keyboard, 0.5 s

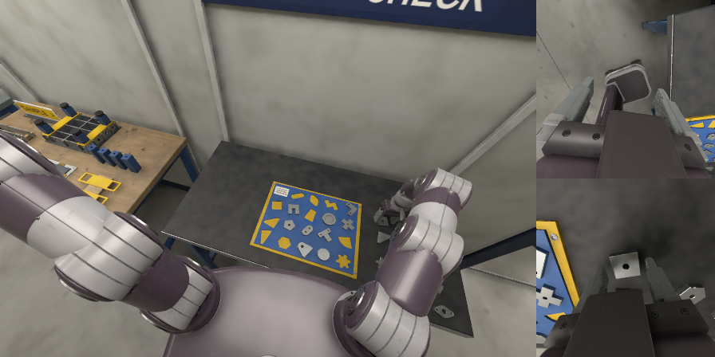R 505 842 407, 0 100 1, 100 0 -10, 60. L -427 678 210, 0 100 0, 65 0 76, 94. Base. Camera 873, 0 80 60, 100 0 0

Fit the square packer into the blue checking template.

R> f9
